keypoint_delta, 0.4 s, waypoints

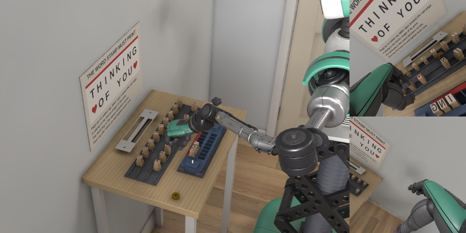R 243 661 1635, 0 100 0, -93 0 38, 96, tips 15 -12 123, 21 106 124, 4 106 125, -13 107 122, -28 104 102. L 3 1021 1190, -14 99 4, 92 14 -38, 10, tips 15 -29 124, 15 -65 126, 7 -43 74, -10 -40 66, -21 -39 59. Base. Camera 1939, 0 60 80, 100 0 0

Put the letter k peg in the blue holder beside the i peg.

R500500500 L442513458500500501492498505t500500500i500500500m500500500r500500500l500500501 B500500500
